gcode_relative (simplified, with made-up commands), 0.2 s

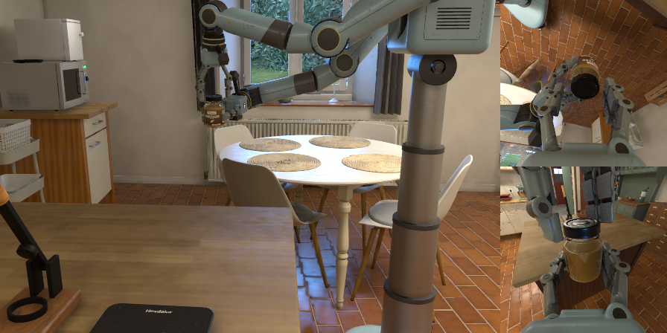R 626 70 214, 40 90 -16, 92 -40 3, 56. L 624 70 272, 5 -22 -98, 92 39 -4, 66. Camera 397 1395 412, 9 -96 -25, -100 -9 0

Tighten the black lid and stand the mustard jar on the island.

T1 G91 G1 X0.0 Y0.0 Z0.0 A0.0 B0.0 C0.0 S43.3
T2 G91 G1 X-0.9 Y-0.5 Z-1.1 A-4.6 B-1.5 C6.4 S66.3
